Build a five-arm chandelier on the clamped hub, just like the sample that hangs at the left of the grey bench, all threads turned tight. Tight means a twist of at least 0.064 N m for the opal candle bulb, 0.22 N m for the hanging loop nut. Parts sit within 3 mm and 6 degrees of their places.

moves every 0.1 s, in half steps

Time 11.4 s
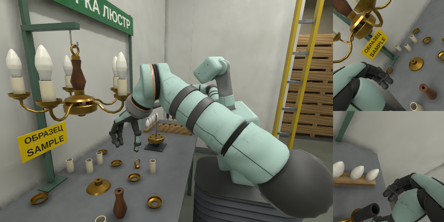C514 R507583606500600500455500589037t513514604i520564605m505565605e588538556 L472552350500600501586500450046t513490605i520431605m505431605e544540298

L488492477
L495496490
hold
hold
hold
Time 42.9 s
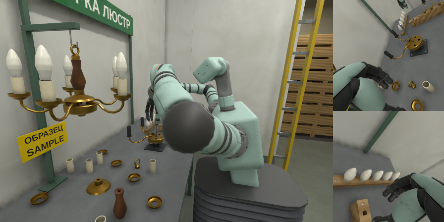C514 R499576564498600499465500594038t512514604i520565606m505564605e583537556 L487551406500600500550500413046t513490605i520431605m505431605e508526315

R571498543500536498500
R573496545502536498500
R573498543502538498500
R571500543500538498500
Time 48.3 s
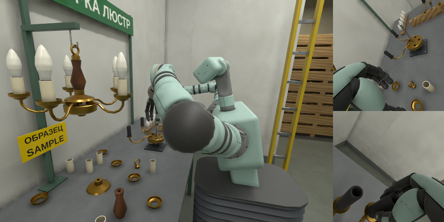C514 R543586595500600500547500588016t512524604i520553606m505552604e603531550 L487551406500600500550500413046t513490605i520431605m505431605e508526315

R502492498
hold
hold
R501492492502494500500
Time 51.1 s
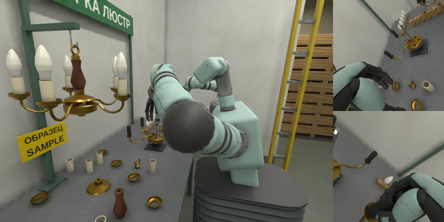C514 R519566531500600500410500544016t512523604i520553606m505552605e610534548 L487551406500600500550500413046t513490605i520431605m505431605e508526315

R480498446498464502500
R480498444498464500500
R482500444498462500500
R482500444498462500500
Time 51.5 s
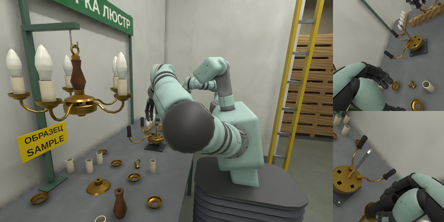C514 R515566519499600499402500518016t512523604i520553606m505552604e604534551 L487552406500600500550500413046t513490605i520431605m505431605e508526315

R482500444498462500500
R482502444498462500500
R482504446498464500500
R482506446498464500500
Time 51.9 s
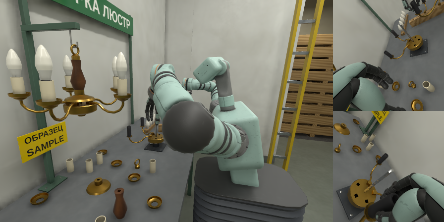C514 R510568507500600498401500489016t512523604i520553606m505552604e595533553 L487551406500600500550500413046t513490605i520431605m505431605e508526315

R482506444500462502500
R482508444500462502500
R482508446498464500500
R482508446498464500500i498489496m500496499e440498502
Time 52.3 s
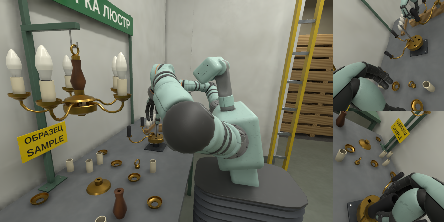C514 R506570495500600498408499462016t512523604i520553606m505552605e583533555 L487551406500600500550500413046t513490605i520431605m505431605e508526315

R480510446500462500500e438496501
R480510448500462500500
R480510448498464500500
R480512448498464500500
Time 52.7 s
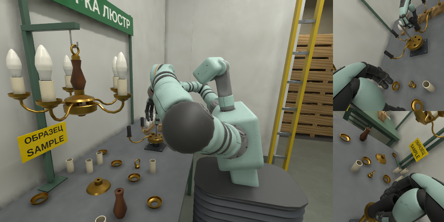C514 R501573483501600498422500437016t511523604i520553606m505552605e569533554 L487551406500600500550500413046t513490605i520431605m505431605e508526315

R478512448498462500500
R476512448500462500500
R476514448500464500500
R477514450498464502500
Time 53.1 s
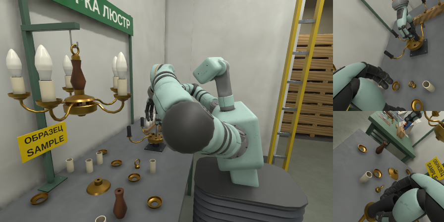C514 R495577472502600498443500418016t511523604i520552606m505552605e553536551 L487552406500600500550500413046t513490605i520431605m505431605e508526315

R477514452498464502500
R475514452500464500500
R475514454500466500500
R478512464500470502500
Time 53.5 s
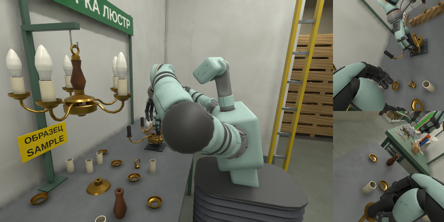C514 R490581462503600498467499405016t511523604i520552606m505552605e538541545 L487552406500600500550500413046t513490605i520431605m505431605e508526315

R483510472500476502500
R488506479500484500500
R493502487500490500500
R497498494500494502500
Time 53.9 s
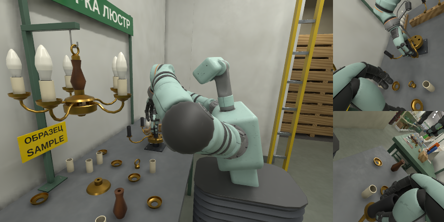C514 R487583458503600499479499402016t511523604i520552606m505552605e531544541 L487552406500600500550500413046t513490605i520431605m505431605e508526315

Rt504516496
hold
hold
hold
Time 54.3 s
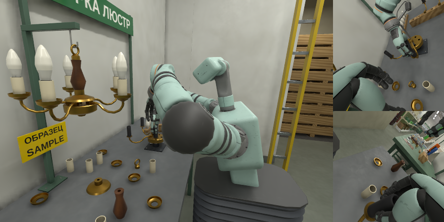C514 R486583458502600499479499402016t512523604i520553606m505552605e530545541 L487552406500600500550500413046t513490605i520431605m505431605e508526315

hold
R504498502
hold
hold
hold
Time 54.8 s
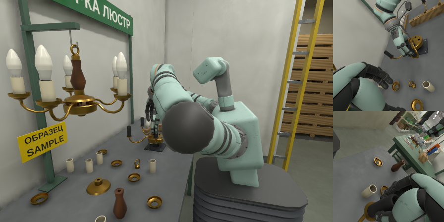C514 R487583458502600499479499402016t512523604i520553606m505552605e531545541 L487552406500600500550500413046t513490605i520431605m505431605e508526315

R502500500502500502500
R504504500505500506500
R504510500
R504514500
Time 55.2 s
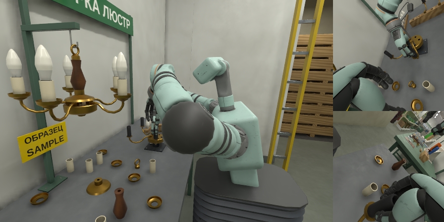C514 R487585458500600501479501402016t512523604i520553606m505552605e531545541 L487552406500600500550500413046t513490605i520431605m505431605e508526315

R502518500
R502518500t502516495i499490497
R502510500
hold
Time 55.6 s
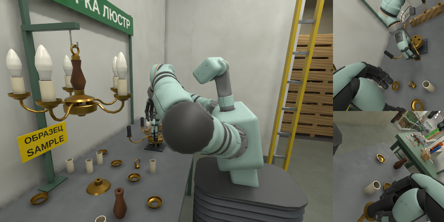C514 R487589458500600501479501402016t512523604i521553606m505552605e530547541 L487552406500600500550500413046t513490605i520431605m505431605e508526315

hold
hold
R502508502
R502518502
R502516502
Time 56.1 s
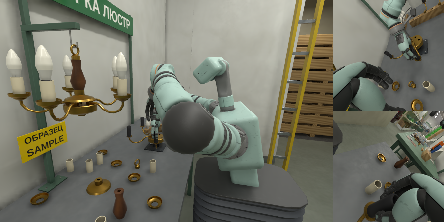C514 R487591458500600501479501402016t512523604i521553606m505552605e530549541 L487552406500600500550500413046t513490605i520431605m505431605e508526315

R502508500
R502502500
hold
hold
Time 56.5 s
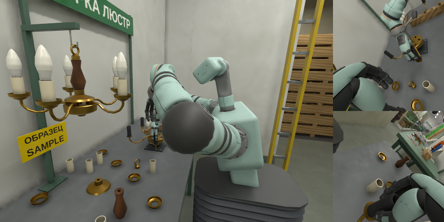C514 R487593458500600501479501402016t512524604i521553606m505552605e530549542 L487552406500600500550500413046t513490605i520431605m505431605e508526315

R502496500498500502500
R504496502
R504496502498502502500
R502496502498502504500
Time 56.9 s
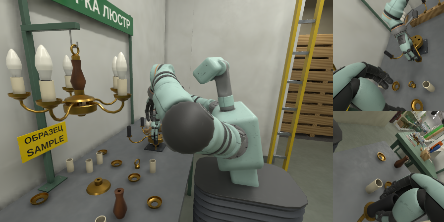C514 R487592459498600499478499402016t512524604i521553606m505552605e531550542 L487552406500600500550500413046t513490605i520431605m505431605e508526315

hold
R502496500
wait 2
Rt501508498i498494498m500498499
Rt500499500i500499500m500499500
Ri500501500m500501500
Rt500499500i500502500m500502500
Rt500499500i500502500m500503500
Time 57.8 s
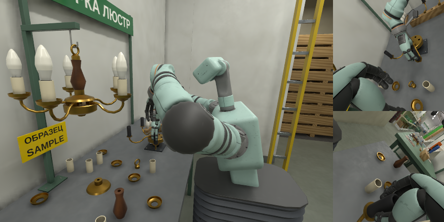C514 R487592458497600499478498402020t512522605i521555606m505554605e531550543 L487552406500600500550500413046t513490605i520431605m505431605e508526315

Rt500498500i500503500m500503500
Rt500492500i500510499m500508500
Rt501494500i500510499m500508500
Ri499506499
